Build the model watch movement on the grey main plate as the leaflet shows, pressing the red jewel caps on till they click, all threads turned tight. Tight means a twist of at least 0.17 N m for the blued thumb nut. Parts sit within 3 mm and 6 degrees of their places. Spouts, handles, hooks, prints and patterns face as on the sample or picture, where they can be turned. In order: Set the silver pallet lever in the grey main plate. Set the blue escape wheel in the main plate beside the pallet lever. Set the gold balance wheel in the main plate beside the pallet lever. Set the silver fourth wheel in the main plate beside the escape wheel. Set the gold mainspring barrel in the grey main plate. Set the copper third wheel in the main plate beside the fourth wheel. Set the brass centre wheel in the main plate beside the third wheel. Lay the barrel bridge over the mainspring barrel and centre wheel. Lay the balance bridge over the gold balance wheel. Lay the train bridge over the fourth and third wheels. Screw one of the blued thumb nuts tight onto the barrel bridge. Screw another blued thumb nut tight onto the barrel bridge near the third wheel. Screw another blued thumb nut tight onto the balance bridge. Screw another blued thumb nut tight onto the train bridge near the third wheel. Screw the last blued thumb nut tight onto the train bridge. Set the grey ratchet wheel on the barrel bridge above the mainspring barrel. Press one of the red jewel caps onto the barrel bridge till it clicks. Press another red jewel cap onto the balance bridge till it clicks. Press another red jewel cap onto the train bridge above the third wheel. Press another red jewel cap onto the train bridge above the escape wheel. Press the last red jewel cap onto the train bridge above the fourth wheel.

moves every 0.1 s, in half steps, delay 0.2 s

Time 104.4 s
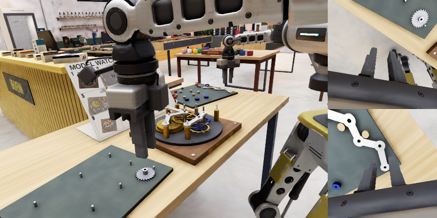C521 R579579534500600500597500523025e650520520 L488555333500600500538500592022e553496304

R499542501
R499540501e499508501
R500532500
R500520500
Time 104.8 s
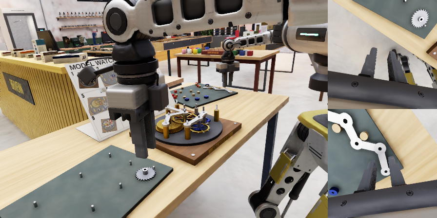C521 R579587534500600500598500522025e649521521 L488555333500600500538500592022e553496304

R500510500
hold
hold
R500498500500500500476
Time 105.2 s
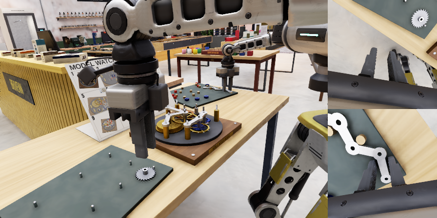C521 R579591534500600500598500522025e649521521 L488555333500600500538500592022e553496304

hold
hold
hold
hold
